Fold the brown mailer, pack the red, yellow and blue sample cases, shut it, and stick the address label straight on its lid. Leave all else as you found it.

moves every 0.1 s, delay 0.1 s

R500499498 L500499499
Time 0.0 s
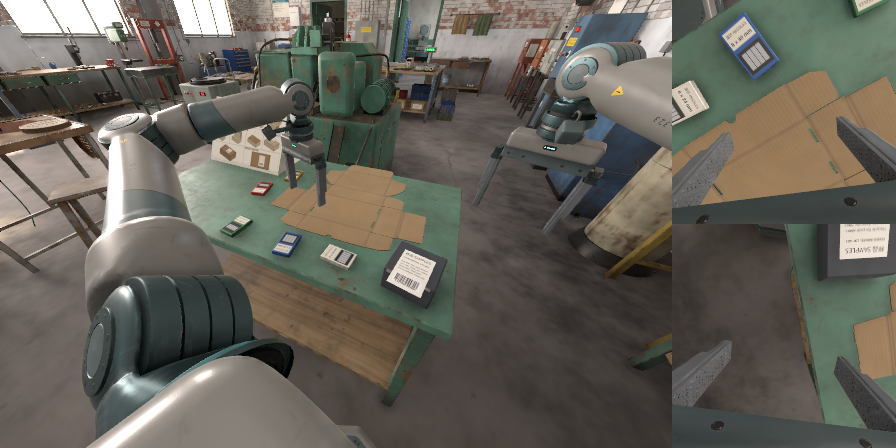C540 R600579349500600500430500572128e615532267 L480596397500600500430500571128e404543360 E546540

B501503503
B503512512
L499499499 B505524523
B507536535
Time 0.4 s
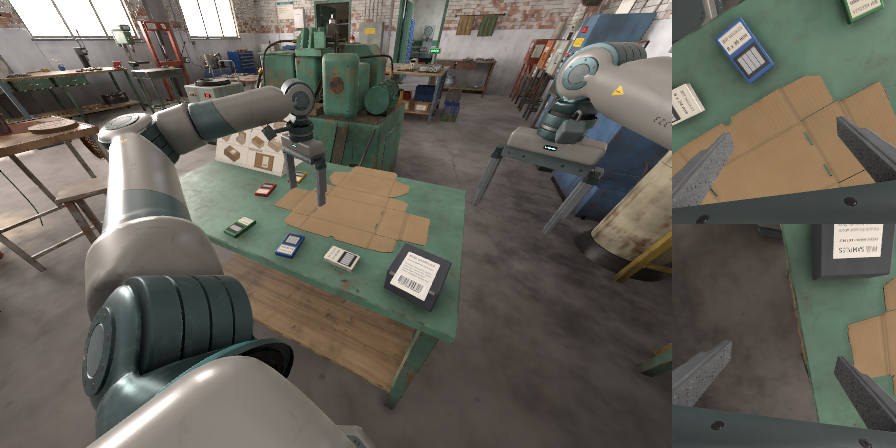C539 R599579349499600500430499572128e615532266 L479595397500600500430500571128e405543362 E546540

B509546545
B511554552
B512559557
B512562560
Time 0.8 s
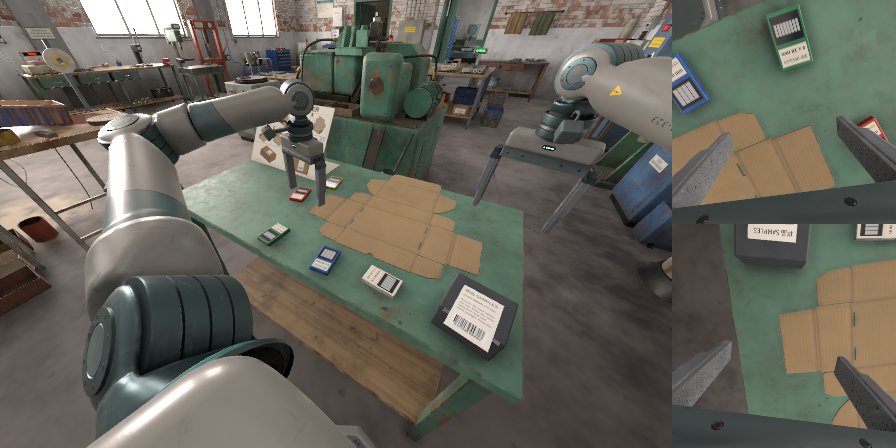C540 R599579349500600500430500572128e617532262 L480596397500600500430500571128e408543359 E546540

L500498498 B511562560
B511559557
B510553552
B509545545
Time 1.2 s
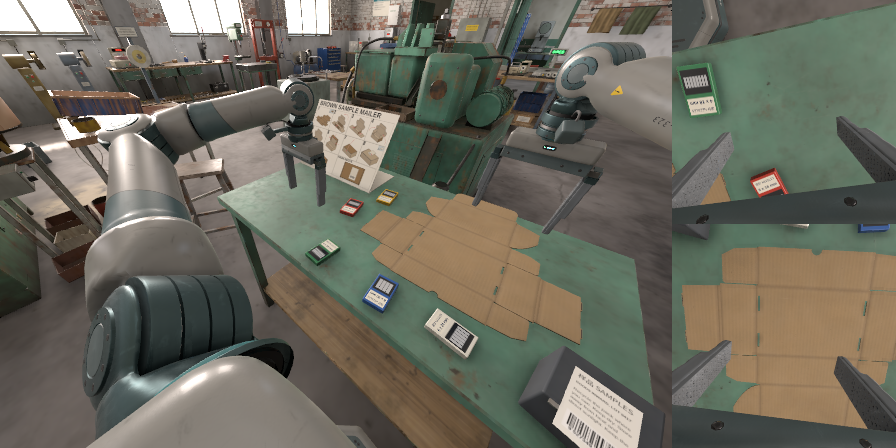C540 R600579348500600499430501572128e616532266 L480596396501600500430501571128e405543359 E546540

B507535535
B505523523
B502511511
hold
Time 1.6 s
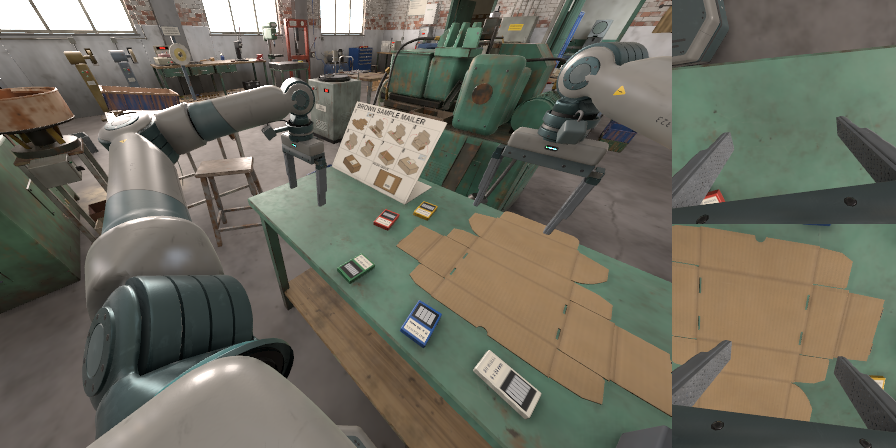C540 R600579348500600499430501572128e617532265 L481596396501600499430501571128e406543359 E546540

hold
hold
hold
hold
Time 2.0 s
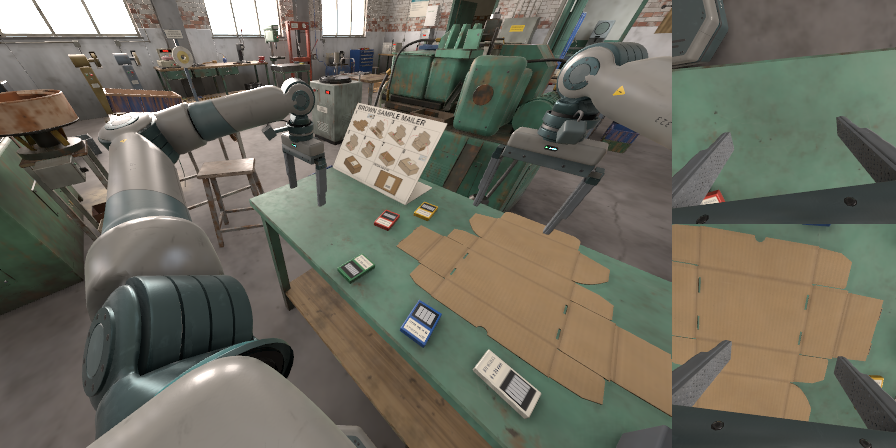C540 R600579349500600500430500572128e615532267 L480596397500600500430500571128e404543361 E546540

hold
hold
hold
E486501
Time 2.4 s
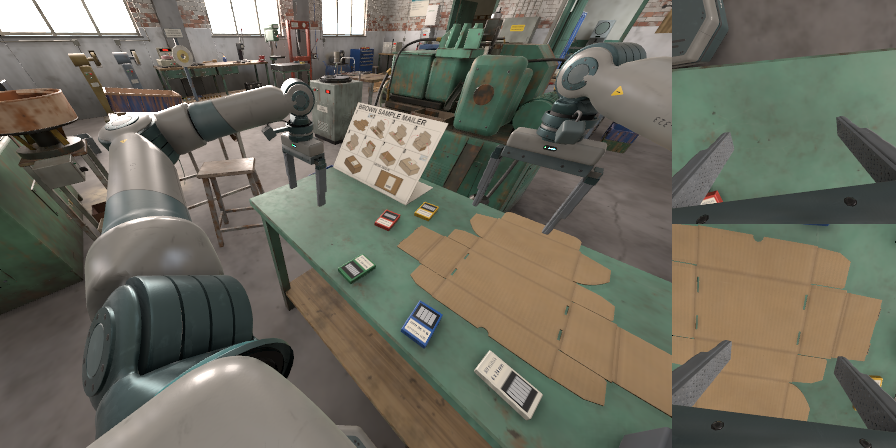C540 R600579349500600500430500572128e615532267 L480596396500600500430500571128e404543360 E546540

E459503
E424506
E393508
E375510
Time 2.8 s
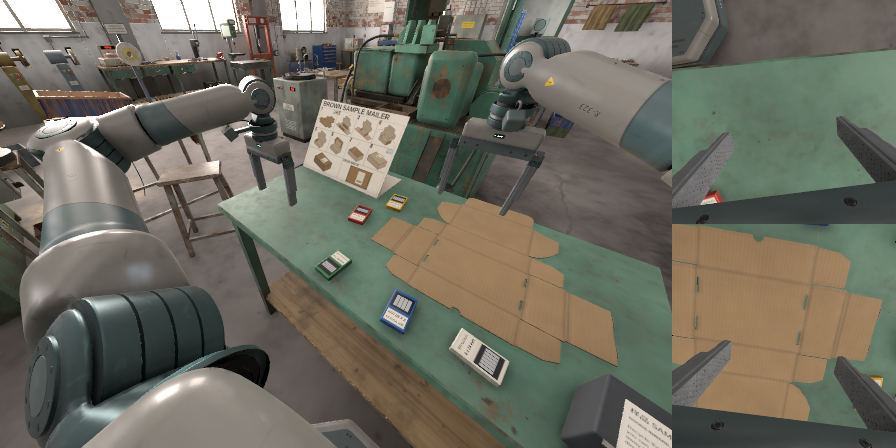C541 R576579365500600500418500557128e606531287 L449596389500600500418500557128e381543340 E535540

E375510
L500499499 E392508
E425506
hold
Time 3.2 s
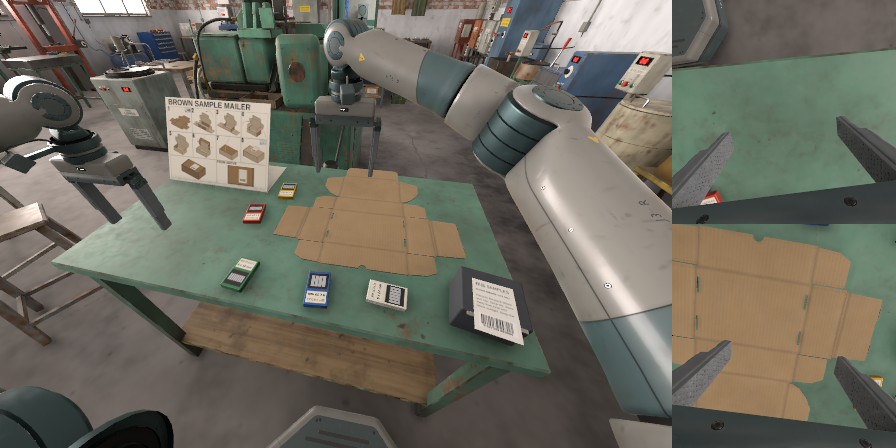C543 R495578383500600500400500507128e561530332 L374595339500600500400500507128e341542262 E504543

hold
hold
hold
hold
hold
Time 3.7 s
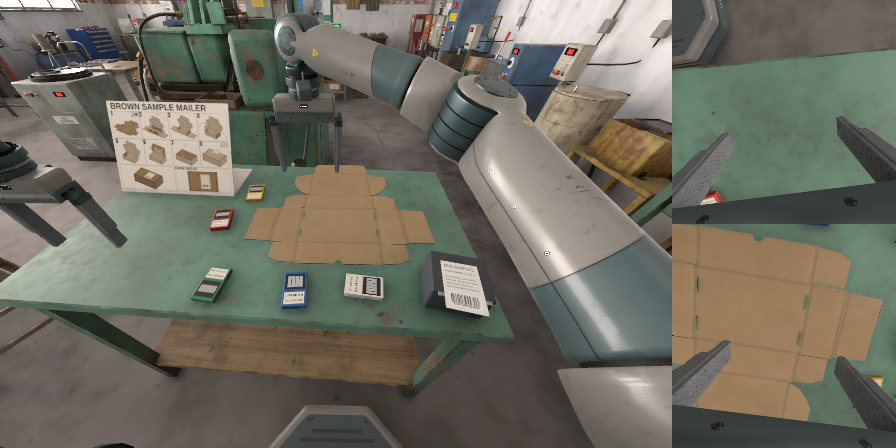C543 R486578382500600500400500501128e554530335 L367595331500600500400500501128e339542252 E501543

R503501497 L505499499
R517509489e523498501 L522503503
R533519480500500501495e548503502 L543507507500500500496e506490522
R547527473 L560510510e510484532
R553531470500500502494 L568512511500500499495e513482537
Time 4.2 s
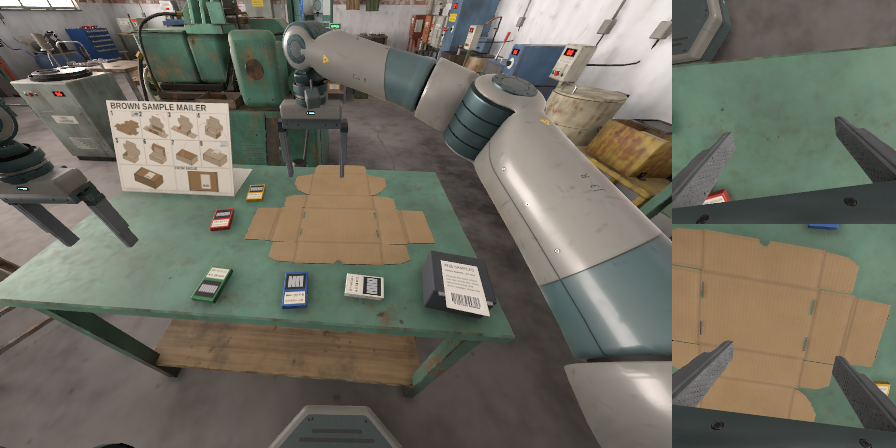C543 R494583378500600500400500501123e567531336 L378597333500600500400500501124e341539258 E501543

R553532468499500502500 L569512511e515480539
R552532468499500502494 L568513511500501498495e518479542
R551532468 L568513511e522478546
R552532468499500501493 L568513511500501498496e525478547
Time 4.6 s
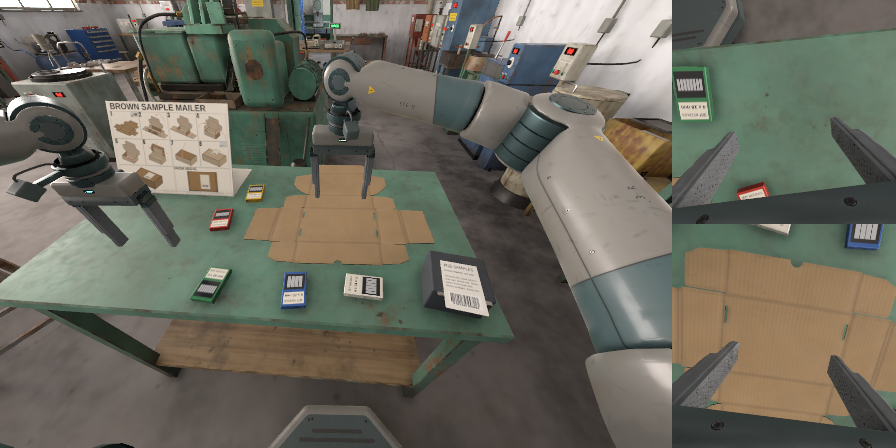C543 R508592369498600501400498501111e584536335 L396601337501600500400501501114e344534267 E501543

R553532468499500501500 L569513511e528481549
R553532468499500502494 L569513511501500498495e532482550
R552532468 L569513511501500498500e536484551
R552531468499500502494 L569512511501500498495e539485551
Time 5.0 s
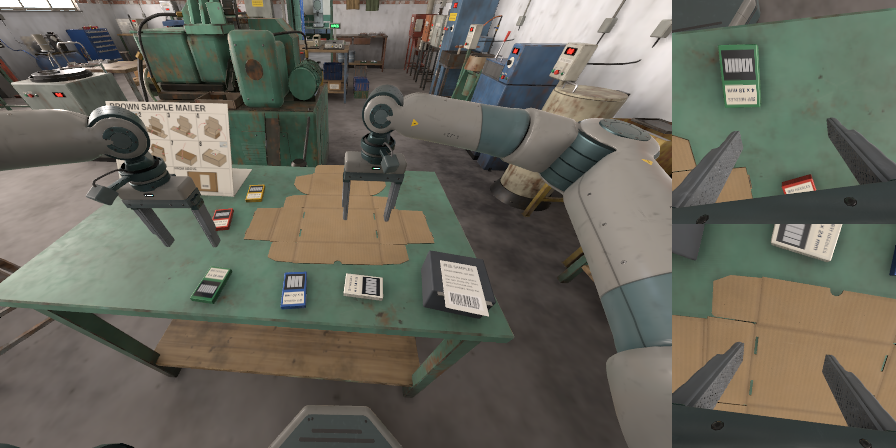C543 R527604358496600500400496501098e609545328 L421606341502600500400502501105e356525287 E501543

R552531468 L568512512e542488551
R549529470500501501493 L568512512500500498495e546491551
R536522478 L568513512e549494550
L568513511500501498489e552496548
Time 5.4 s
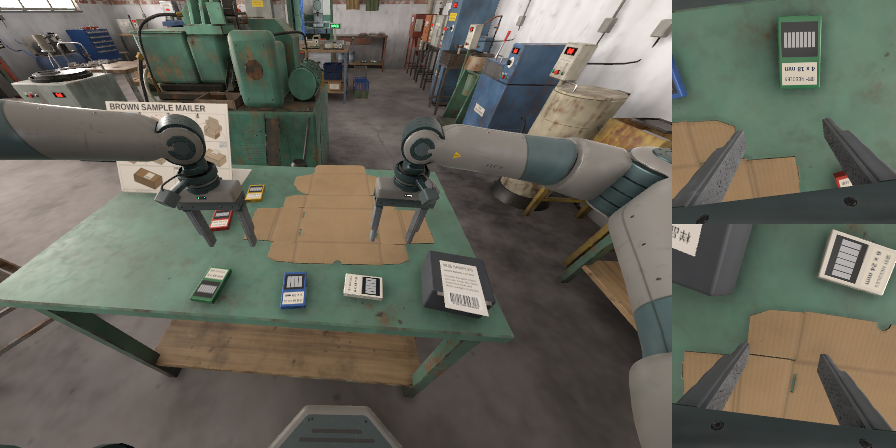C543 R541613350495600501400495502085e622550321 L440610345503600500400503501095e366522299 E501543

L568513511e552498545
R501500498 L564512511e552500541
L547509507
hold
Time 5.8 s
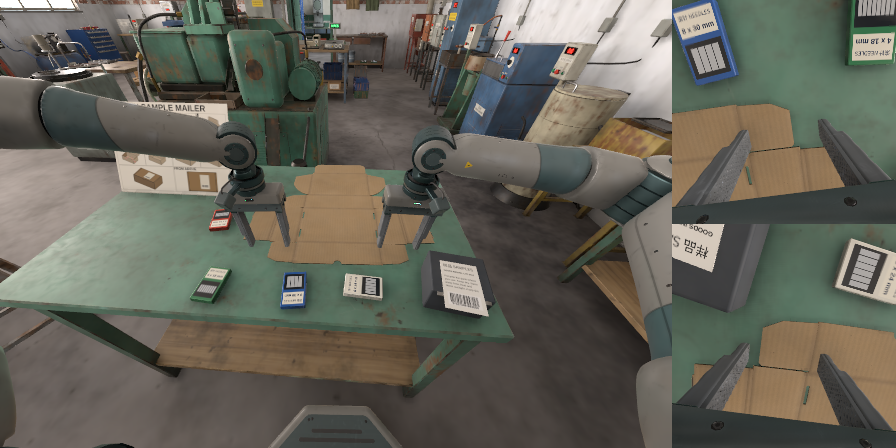C543 R544615348495600500400495502085e627552317 L461614349504600499400504502084e383520314 E501543

hold
hold
hold
L500499500
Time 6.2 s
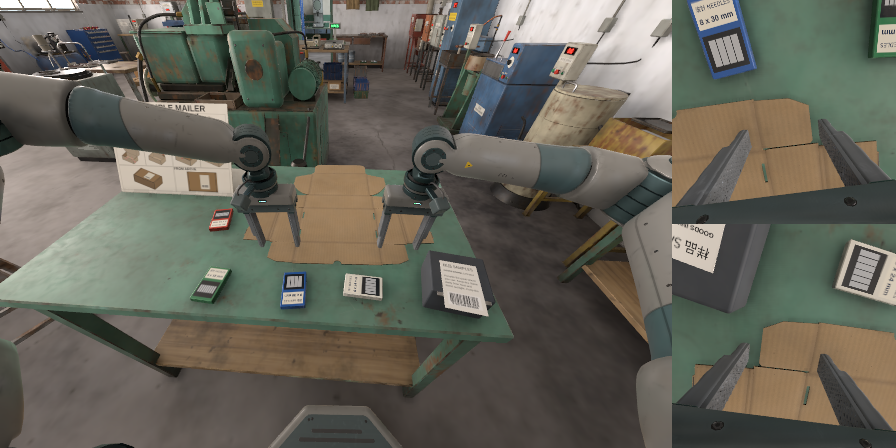C543 R544615348495600500400495502085e627552318 L465615349504600500400504502084e388520318 E501543

hold
hold
L499498499
hold
hold
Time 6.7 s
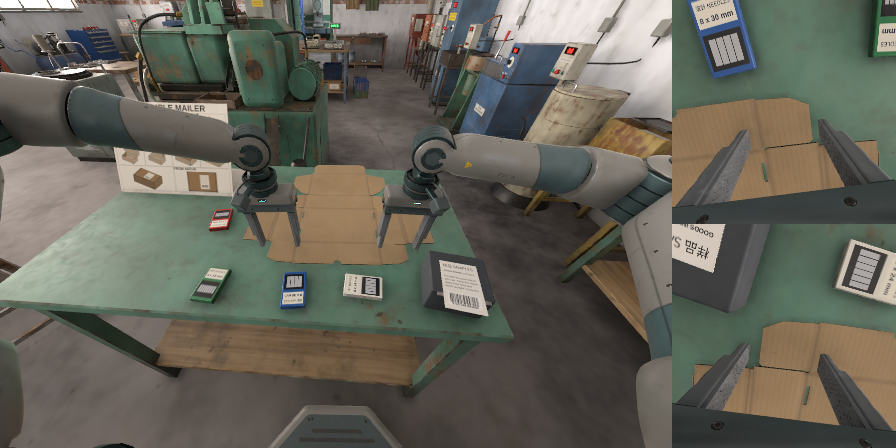C543 R544615348495600500400495502085e626552318 L465615350504600500400504502084e388520318 E501543

hold
hold
R498508497 L501508498
R496516496 L501516496
R495521495 L502522496
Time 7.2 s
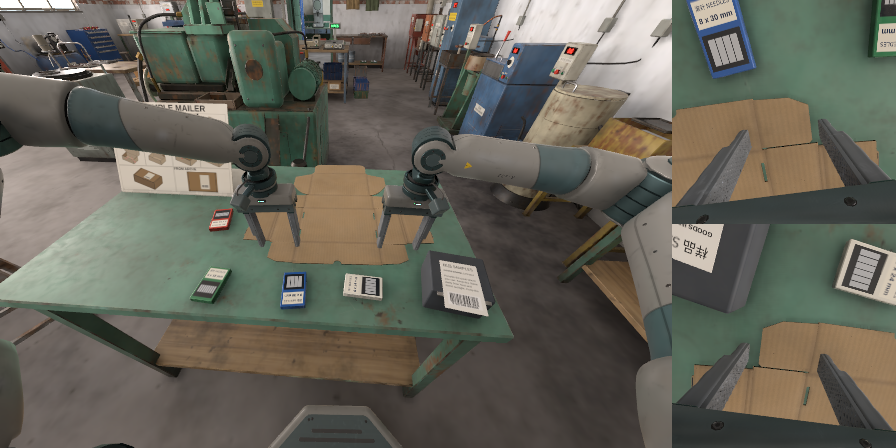C543 R543616348495600500400495502085e626552318 L465616350504600500400504502084e388521318 E501543

R495519497 L502520497
R492513498 L506513498
R489506499 L510505498
R489500499 L511499498500500499500
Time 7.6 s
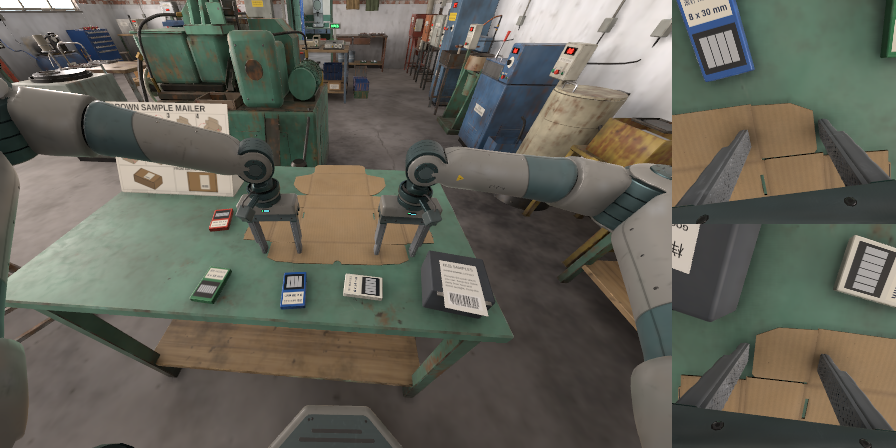C543 R542621347496600500400496502086e625555319 L466621349504600500400504502085e389524320 E501543

R490495499500500502497 L509494498
R493490499 L505490499
R493485499 L506485499
R492481499 L508481498e503490498
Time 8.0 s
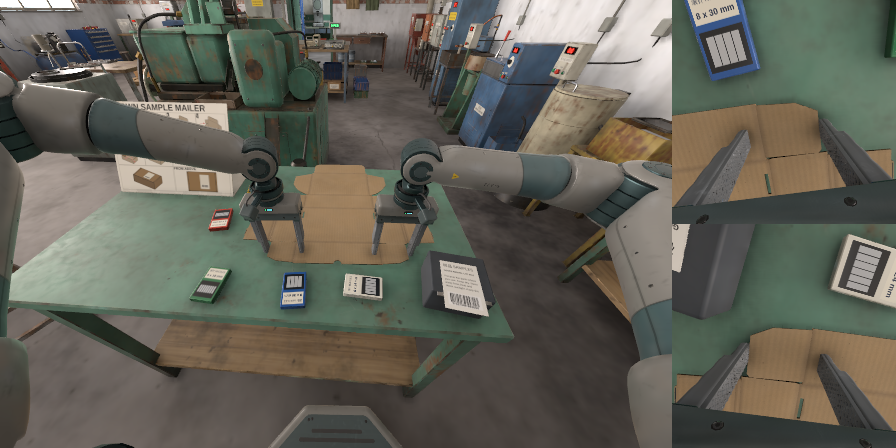C543 R541620347497600500400497502085e623555320 L467620349503600500400503502086e391523321 E501543

R492481499 L508481498
R499490499 L501489499
R506501499 L493501499
R509515499 L491514499
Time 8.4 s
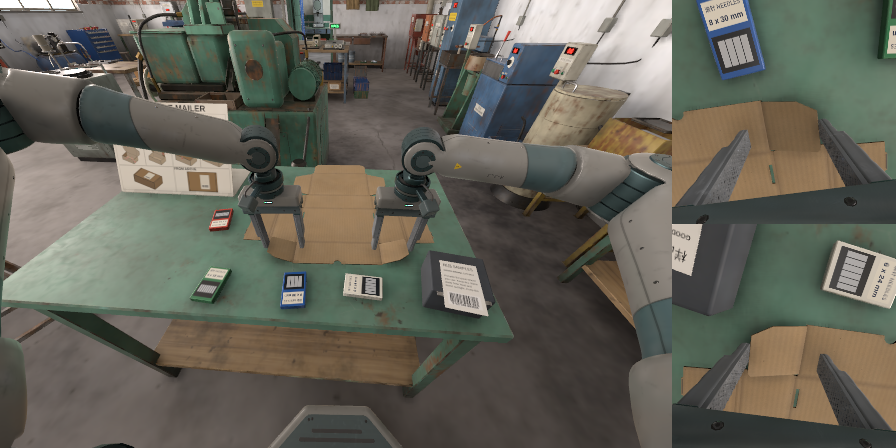C543 R540616347496600500400496502083e623552320 L468615349503600500400503502084e391520320 E501543

R507521499 L493521499
R499517499e500509500 L502518499
R492508499e493502505 L509508499
R489493500 L511494499
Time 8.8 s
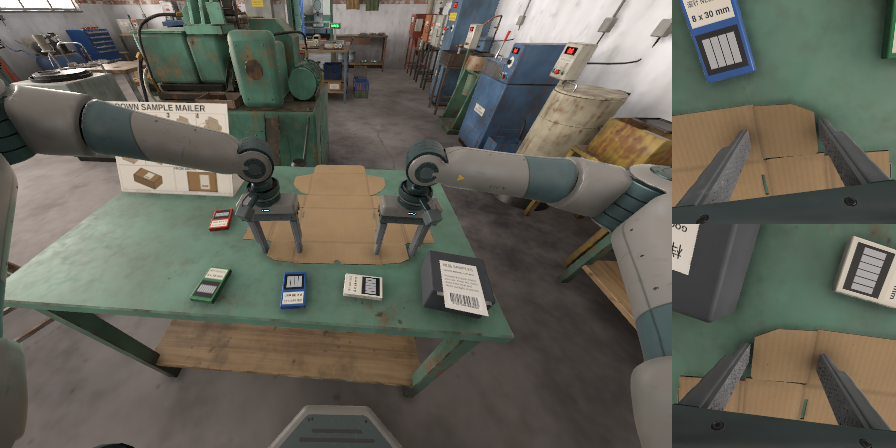C543 R542621347495600500400495502084e625556318 L467621349505600500400505502084e389524320 E501543

R489484500500500502500 L510484499500500499500
R487475500500500505500 L511475499500500496500
R484471499500500508500 L515471499500500492500e494493494
R479471499500500512500 L520471498500500488500e489496492
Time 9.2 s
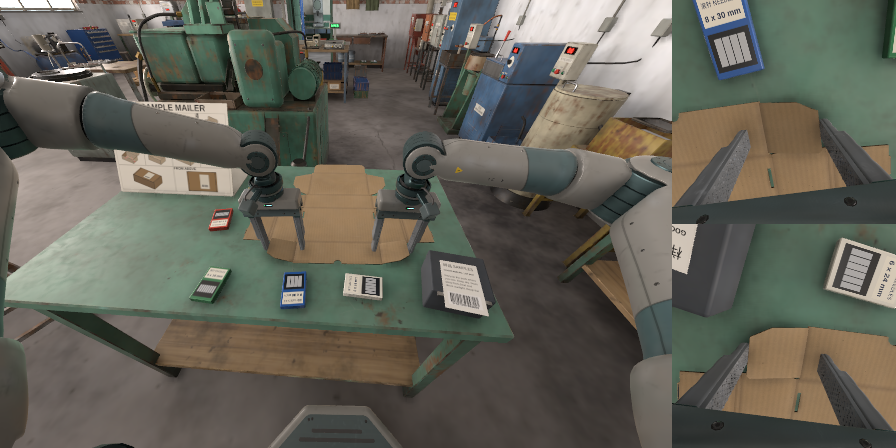C543 R539615347494600500400494503085e624552320 L469615349505600500400505502086e390521320 E501543

R474474500501500516500 L525473498500501484500e487501492
R468478500501500519500 L531477498500501481500
R469481500501500518500 L531480499500500482500
R477485500500500513500 L524485499500500487500
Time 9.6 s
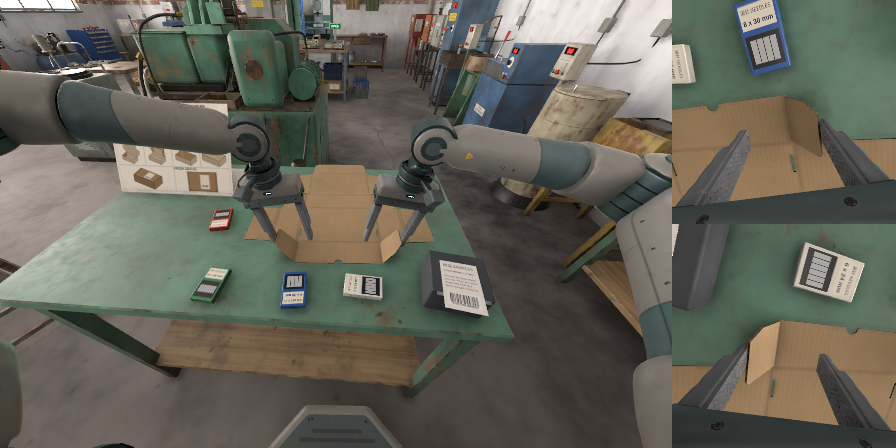C543 R532608347479598501402479503083e625552319 L476608349520598499402520502084e387521318 E501543

L514491498500500492500
R495496499
hold
hold
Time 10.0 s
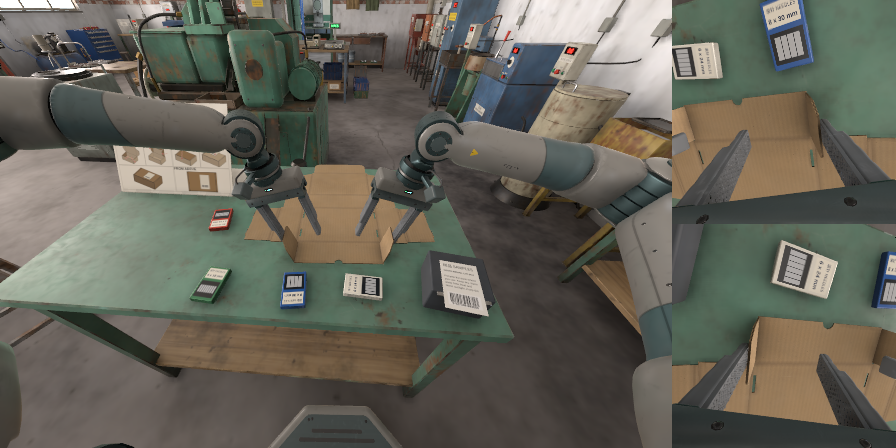C543 R527606347471596500404471503083e626553318 L481605348529596499404529502084e385523317 E501543

hold
hold
hold
L500500498
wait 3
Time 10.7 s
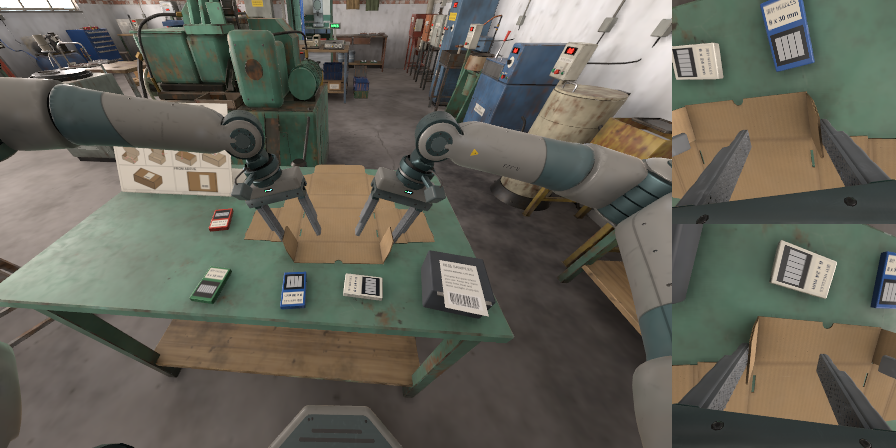C543 R527606347471596500404471503083e626553318 L481605348529596499404529502084e384523317 E501543

R489499499501500507500 L511500499500500494500
R478501499501500512485 L522502499500500488484
R473510499501500516500 L527511498499500484500
R473520500500500516467 L526520498499500484469
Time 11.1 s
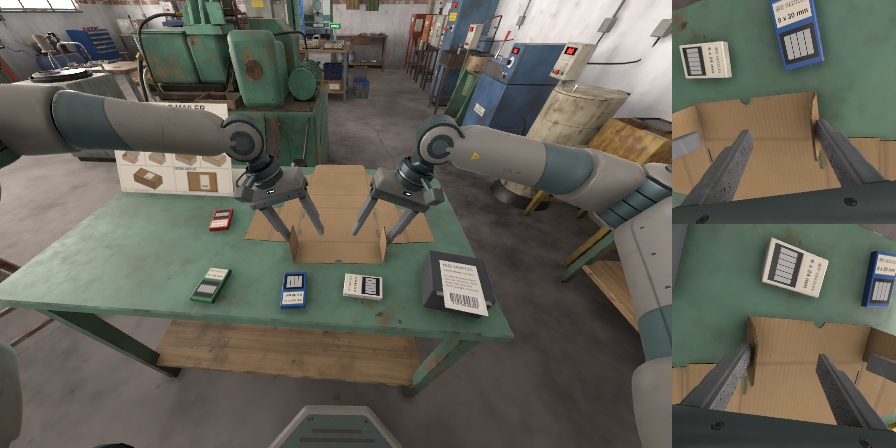C543 R524606347464593501407464502068e626555318 L485606348536593499407536502068e384525317 E501543

R478528500500500513500 L521527498499500487500e496532506
R483529500500500510500 L518528499500500491500e500526507
R489521499 L512521499e502517506
Le502511504
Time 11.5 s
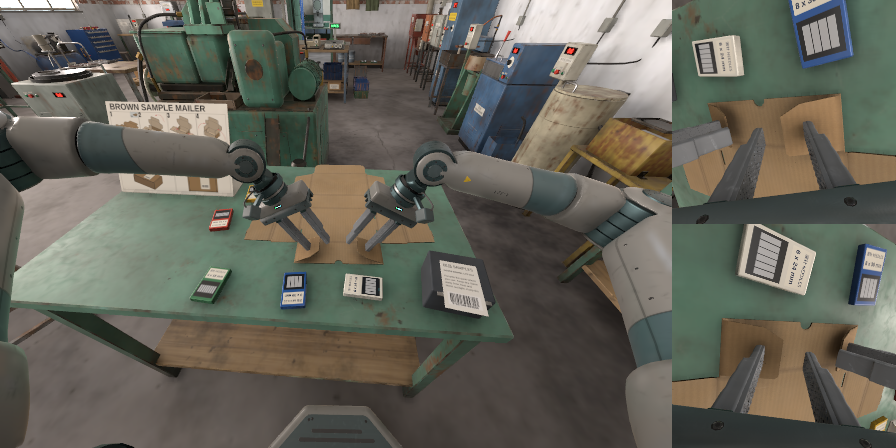C543 R516615348451587501413451502048e628567316 L492615348549587498413549502048e382536319 E501543

hold
R498503499500500501494 L501502499500500499494
hold
R497502499500500501500 L502502499
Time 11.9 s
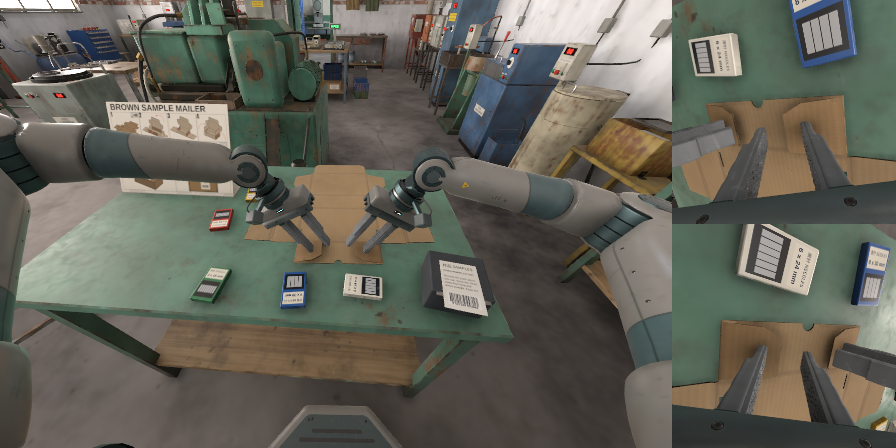C543 R516616348450587501413450502043e628567316 L492616348549587499413549502043e382537320 E501543

hold
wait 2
R499499499500500500500 L501499499
R504487499500500497500 L496487499500500503500
R510473499500500492497 L489473499500500508497e505473497
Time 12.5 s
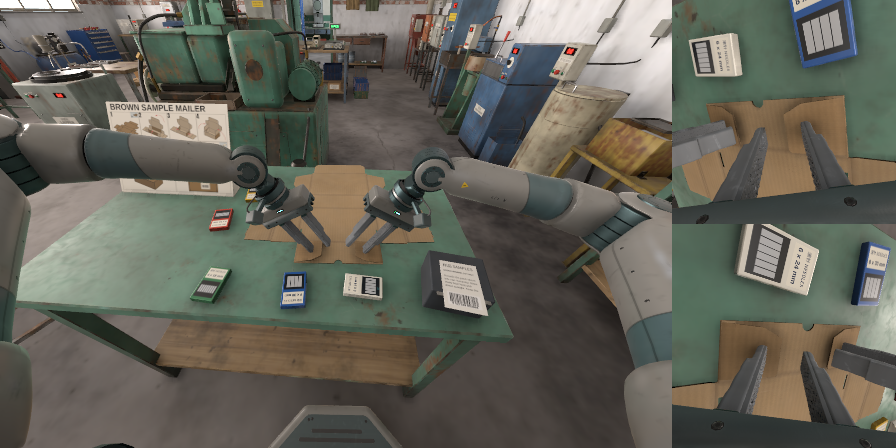C543 R516616348451587501413451502042e628567316 L492616348549587499413549502042e382537319 E501543

R521462498500500487500 L479461500501500513500
R530459499500500484500e494455507 L470459501501500517497e506472496
R537465508499500482500 L464465511501500518500e509464494
R539472522500500482500 L461472524500500518504
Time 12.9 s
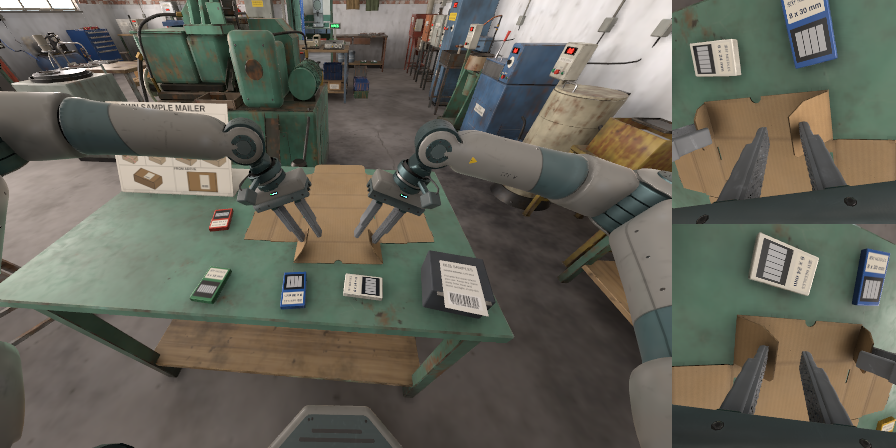C543 R524604348465594501406465502040e626554318 L484603349534594499406534502038e384526317 E501543

R538482537501500483500 L463482539501500517500
R535491548503500485513 L468491550503499515510
R528501556505501487500 L475502557506499512500e523496513
R521509559508501490517 L481509561509499510513e523502515
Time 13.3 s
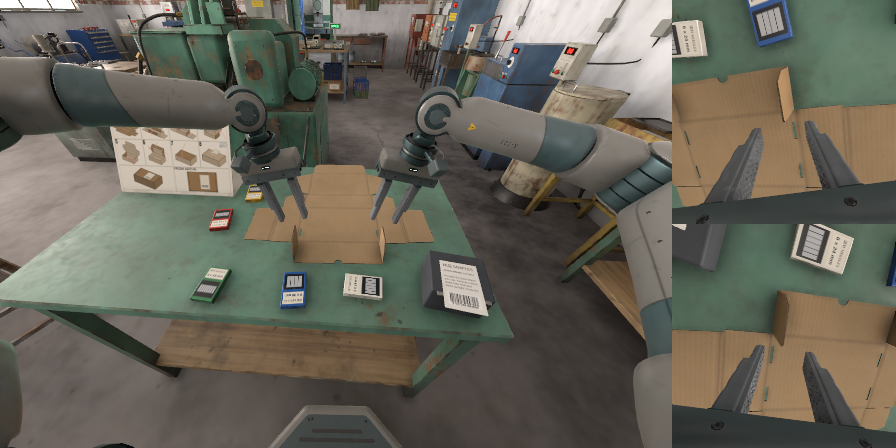C543 R536600362482598503402482502053e622547321 L473599363518598502402518502052e390519318 E501543

R517514561510502492500 L485514562511499508500e523506516
R516517562511502493513 L488517562512498507513e523510516
R515520562511502493500 L489520562512498506500e523514517
R513523561512501494506 L490523561512499505506e523516517
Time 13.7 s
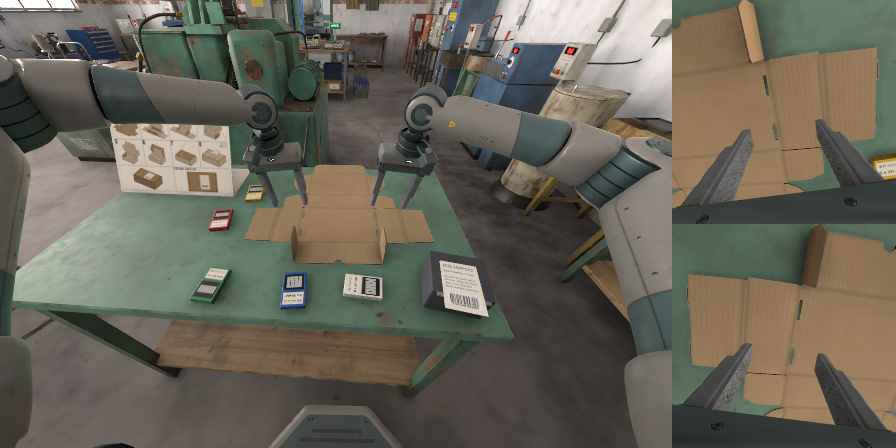C543 R541605382490599513401490502078e616548324 L469604383509599513400509502078e396521323 E501543

R511527559512501495500 L492527560512499504500
R509529554511501497500 L493529555511499503500
R506522539509501498500 L496522539
L497513522505500501500
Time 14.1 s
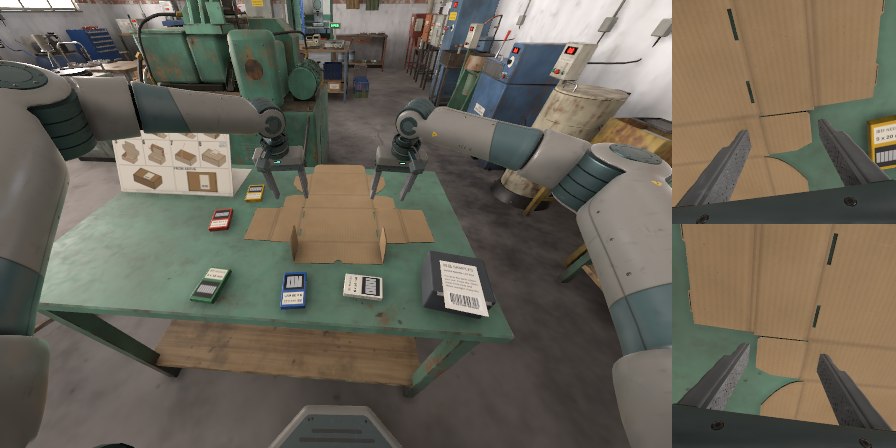C543 R544613399495597523400494503084e611552327 L466613401505597523400505502084e403527328 E501543

R501504508
hold
hold
hold
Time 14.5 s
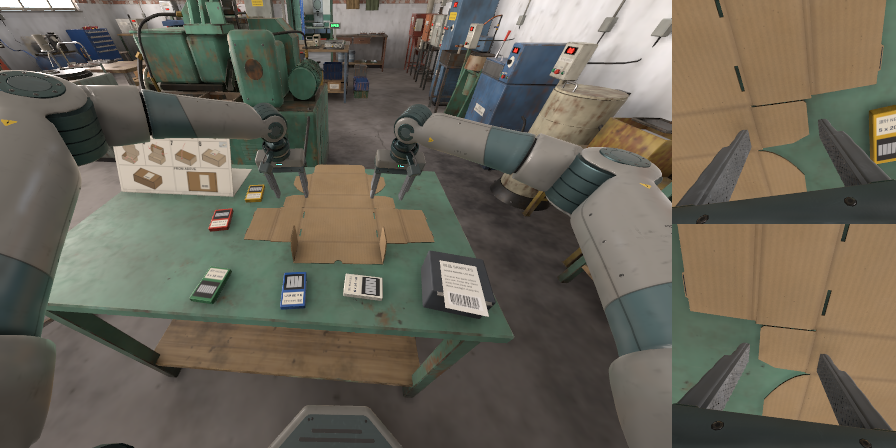C543 R545614402495596526400494503084e611553327 L466614403505597525400505502084e403528329 E501543

hold
R498508501500499500500 L502508499
R496516502 L504515499500499500500
R495521502 L505520499
